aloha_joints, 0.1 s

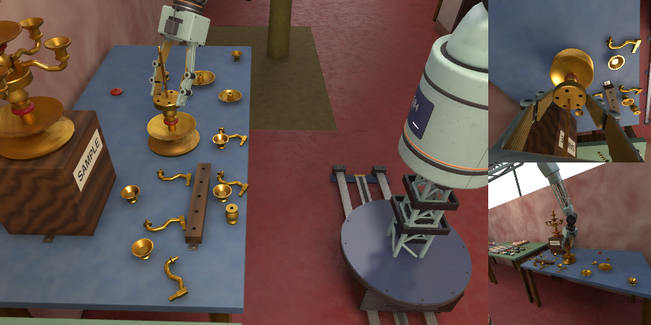R joints 15 53 104 65 32 -132, 864 -63 178, 26 42 -87, -85 53 0, 87. Torso joints 217. Base. Camera 595 912 784, 3 -74 -67, -100 -4 0
[0.269, 0.918, 1.809, 1.132, 0.555, -2.312, 0.50, 0.217, 0.000, 0.000, 0.000]

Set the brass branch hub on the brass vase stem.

[0.271, 0.917, 1.809, 1.130, 0.558, -2.314, 0.44, 0.217, 0.000, 0.000, 0.000]
